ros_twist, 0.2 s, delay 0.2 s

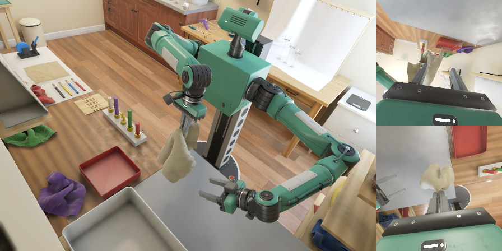R 566 184 1162, 7 -1 -100, -2 -100 1, 6. L 599 365 1031, 18 -89 -42, 98 19 1, 60. Base. Camera 1036 570 1727, -58 -46 -67, -71 69 14

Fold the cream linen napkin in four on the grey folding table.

right_twist: {linear: {x: 0.089, y: -0.089, z: 0.121}, angular: {x: 0.03, y: -0.22, z: -0.01}}
right_gripper: {position: 0.006}
left_twist: {linear: {x: 0.019, y: -0.051, z: 0.025}, angular: {x: -0.26, y: -0.07, z: 0.00}}
left_gripper: {position: 0.060}
cmd_vel: {linear: {x: 0.000, y: 0.000}, angular: {z: 0.00}}
